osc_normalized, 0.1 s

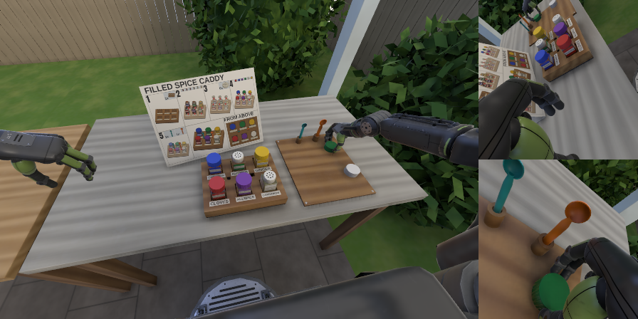R 556 -499 23, 1 0 -100, 100 -9 0, 45, tips 15 15 125, 24 75 126, 6 74 125, -10 40 66, -21 39 60. L 412 332 211, -1 0 -100, -17 99 0, 61, tips 15 -9 125, 24 -85 126, 6 -85 125, -10 -40 66, -21 -39 60. Base. Head -11 50. Camera 98 -15 571, 63 -12 -77, -19 -98 0

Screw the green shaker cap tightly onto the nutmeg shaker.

[0.000, -0.001, 0.009, 0.000, 0.000, 0.000, 0.38, 0.000, 0.007, 0.007, 0.000, 0.025, 0.000, 0.000, 0.020, 0.001, 0.000, 0.000, 0.000, 0.000, 0.000, 0.000, 0.000, 0.000, 0.000, 0.000, 0.000, 0.000, -0.27, 0.000, 0.000, 0.000, 0.000, 0.000, 0.000, 0.000, 0.000, 0.000, 0.000, 0.000, 0.000, 0.000, 0.000, 0.000, 0.000, 0.000, 0.000, 0.000, 0.000]
